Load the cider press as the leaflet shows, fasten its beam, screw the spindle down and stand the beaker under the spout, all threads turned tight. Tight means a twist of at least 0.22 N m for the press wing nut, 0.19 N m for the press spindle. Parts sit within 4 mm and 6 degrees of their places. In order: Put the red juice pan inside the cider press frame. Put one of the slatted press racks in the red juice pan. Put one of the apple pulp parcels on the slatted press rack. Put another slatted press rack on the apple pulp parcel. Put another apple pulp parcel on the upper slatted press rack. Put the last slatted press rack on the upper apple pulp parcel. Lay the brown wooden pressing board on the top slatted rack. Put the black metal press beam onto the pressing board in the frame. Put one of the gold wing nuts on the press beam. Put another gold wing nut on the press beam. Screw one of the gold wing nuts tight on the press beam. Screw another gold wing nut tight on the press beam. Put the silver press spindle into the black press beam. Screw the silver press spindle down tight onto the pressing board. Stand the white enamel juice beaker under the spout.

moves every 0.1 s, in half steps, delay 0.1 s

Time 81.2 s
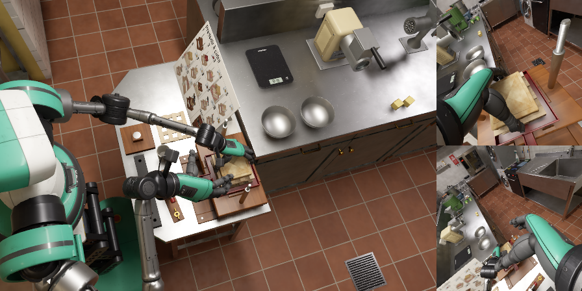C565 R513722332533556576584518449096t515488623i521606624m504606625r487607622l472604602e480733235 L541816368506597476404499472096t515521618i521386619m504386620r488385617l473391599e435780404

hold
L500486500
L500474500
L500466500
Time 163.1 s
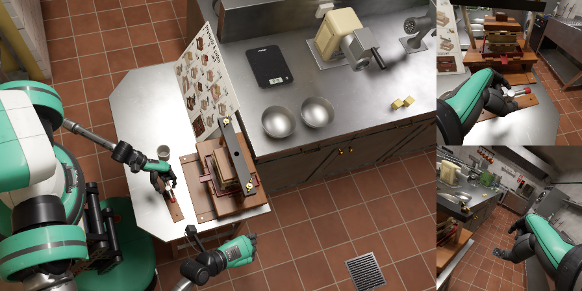C565 R543780296533589532587458527028t515517624i515577626m507543574r490540566l479539560e451743208 L480833352527576441409500458020t515478624i515429626m507457574r490460566l479461559e369800410

Li500506500
Lt500496500i500506500
Lt499496500i500506500
L500500500i500506500
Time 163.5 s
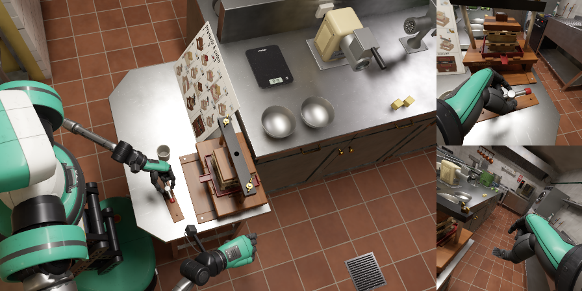C565 R543780296533589532587458527028t515517624i515577626m507543574r490540566l479539560e451743208 L480833351527576441409500458011t515473624i515436626m507457574r490460566l479461559e369800410

Lt500496500i500502499
Lt501497499i501506498
Lt501490497i502512496m500500498r500499498l500499498
Lt501485495i503518494m500500497r500500497l500500497
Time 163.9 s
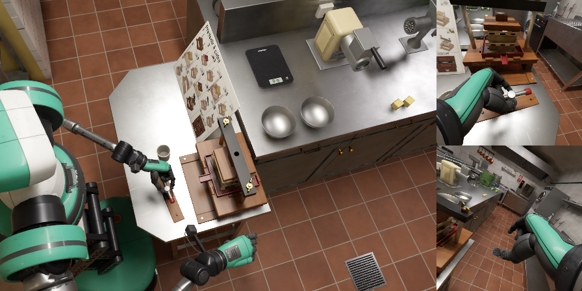C565 R543780296533589532587458527028t515517624i515577626m507543574r490540566l479539560e451743208 L480833351527576441409500458009t515471624i515438626m507457574r490460566l479461559e369800410

Lt501484495i503518494m500500497
Lt502484495m500500497r500500497l501500497
L500498500m500500497r500500497
L500494500m500500497l501499498
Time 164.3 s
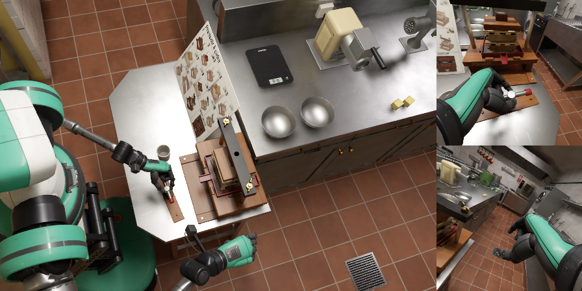C565 R543780296533589532587458527028t515517624i515577626m507543574r490540566l479539560e451743208 L480833351527576441409500458007t515470624i516439625m507457570r490460562l479461556e369800410

L500488500m500500497r500500497l500500498
L500478500
L498470501m500500497r500500497l500500498
L498462501
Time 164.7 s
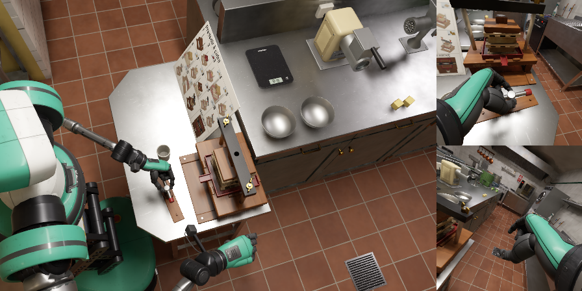C565 R543780296533589532587458527028t515517624i515577626m507543574r490540566l479539560e451743208 L480830351527576441409500458007t515470624i516439625m507456567r491460559l479461553e370800410

L500458500m500500497r499499498
L500462500t502484495l500499499
L500470500
L500484500m500499499r500499499l500499499
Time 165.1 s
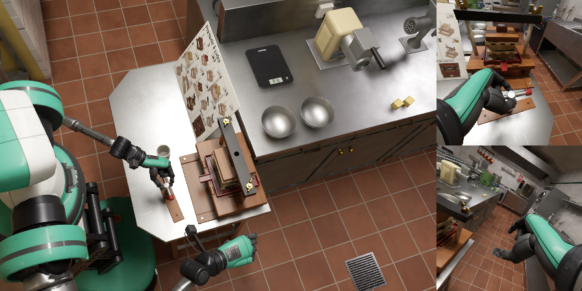C565 R543780296533589532587458527028t515517624i515577626m507543574r490540566l479539560e451743208 L480823352527576441409500458007t515470624i516439626m507456564r490459557l479460552e371799411

hold
hold
L509486503m500499499r500498499l500499499
L522472507
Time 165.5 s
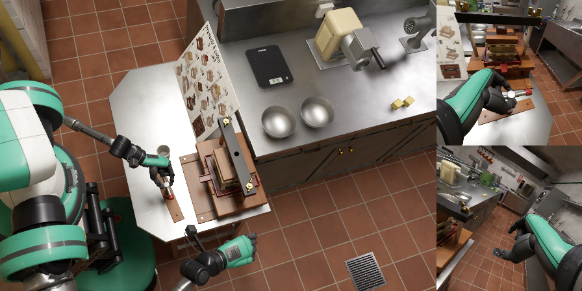C565 R543780296533589532587458527028t515517624i515577626m507543574r490540566l479539560e451743208 L480822352527576441409499458008t515470624i516439626m507455563r490459556l478459551e371799411

L539454513e548500512
L553444516502502499500
L564432518
L568426520
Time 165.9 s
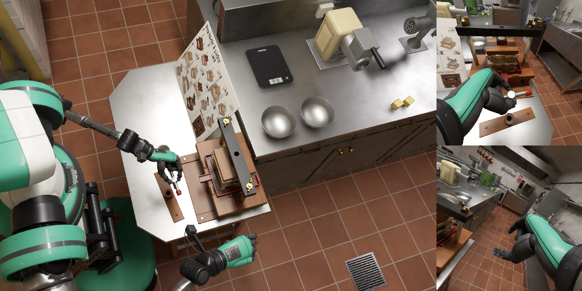C565 R543780296533589532587458527028t515517624i515577626m507543574r490540566l479539560e451743208 L489812354527576441409500459008t515470624i516439626m507455562r490457556l478458550e380800413

L568418520500502500500
L566414517
L563412516502502499500
L558410515
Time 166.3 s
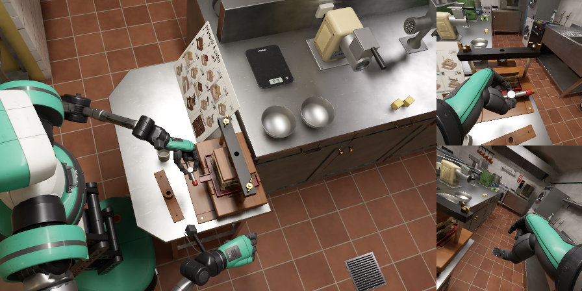C565 R543780296533589532587458527028t515517624i515577626m507543574r490540566l479539560e451743208 L503796358526577441408500460008t515470624i516439626m507455562r490457556l478458550e397798414

L556408516501502497500t503484495
L556408516501502497500
L560412518502502499500
L566420521503502498500
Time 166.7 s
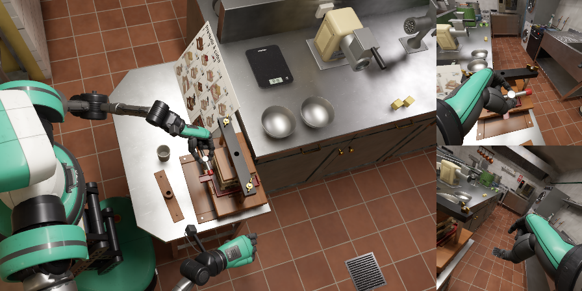C565 R543780296533589532587458527028t515517624i515577626m507543574r490540566l479539560e451743208 L514779361526577441408501461008t516470624i516439626m507455562r490457556l478458550e415792413

L572434527503502498500
L576452529502504499500
L576472532
L570490531502502499500e537462498
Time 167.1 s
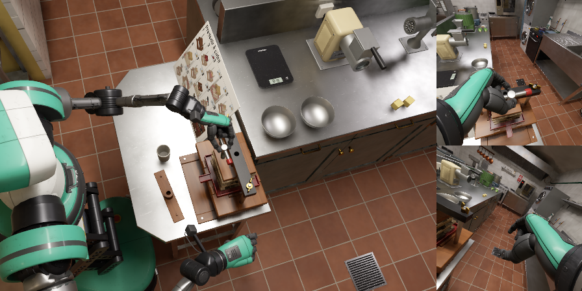C565 R543780296533589532587458527028t515517624i515577626m507543574r490540566l479539560e451743208 L529767366524578442407502464008t516470624i516439626m507455562r490457556l478458550e429782412

L554502524
L538506518
L522506512
L510502505
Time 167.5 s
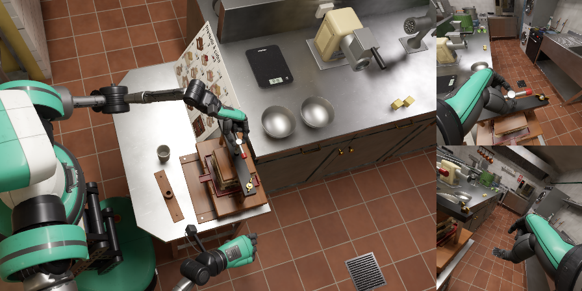C565 R543780296533589532587458527028t515517624i515577626m507543574r490540566l479539560e451743208 L540767371524578442406502465008t516470624i516439626m507455562r490457556l478458550e435776411

L503500501
L500500500
hold
hold
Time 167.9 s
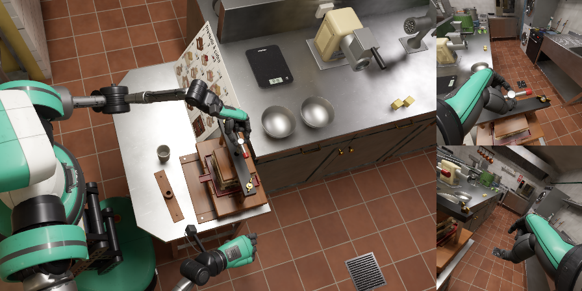C565 R543780296533589532587458527028t515517624i515577626m507543574r490540566l479539560e451743208 L541767371524578443407503464008t516470624i516439626m507455562r490457556l478458550e436776411

hold
L500502500498500501500
L500506500498500504500
L499508498497500507500
L499508498497500507500
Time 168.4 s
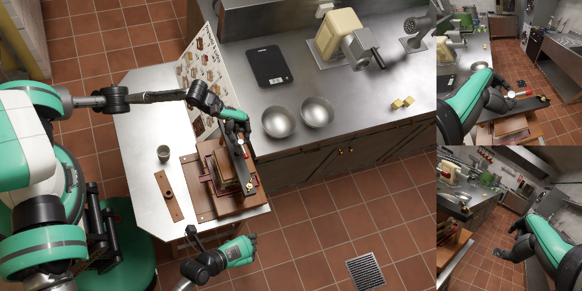C565 R543780296533589532587458527028t515517624i515577626m507543574r490540566l479539560e451743208 L541769371523578442407501464008t516470624i516439626m507455562r490457556l478458550e436776410

L500508500
L500508500
L498508501
L498508501501504502500
